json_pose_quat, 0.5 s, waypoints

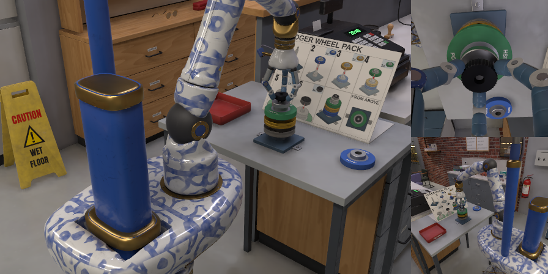R 490 19 166, 0 0 -100, 82 -57 0, 39, tips 0 -28 146, 24 14 147, -23 13 147. Base. Camera -687 -736 726, 66 60 -45, 67 -74 -2
{"arm": {"position": [0.490, 0.019, 0.166], "rotation": [0.001, 0.886, 0.463, -0.002], "gripper": 0.039, "thumb": [0.000, -0.028, 0.146], "index": [0.024, 0.014, 0.147], "middle": [-0.023, 0.013, 0.147]}, "base": [0.000, 0.000, 0.000]}

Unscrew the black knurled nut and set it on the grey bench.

{"arm": {"position": [0.490, 0.018, 0.167], "rotation": [-0.001, 0.489, 0.872, -0.004], "gripper": 0.020, "thumb": [0.000, -0.010, 0.139], "index": [0.000, 0.000, 0.133], "middle": [0.001, 0.000, 0.133]}}
